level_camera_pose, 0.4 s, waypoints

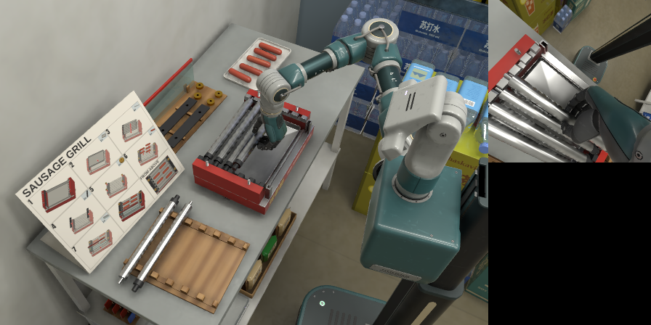R 55 1066 931, -55 79 27, 70 61 -37, 20, tips 15 31 123, 21 65 125, 4 66 125, -12 64 122, -27 64 110. Base. Camera 1196, 1 79 61, 100 -1 0
R514766483445579527570561463020t500500500i500500500m500500500r500500500l500500500 B500500500

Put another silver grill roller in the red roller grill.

R514767483445579528569562462005t499515495i500490497m500497499r500497499l500501500
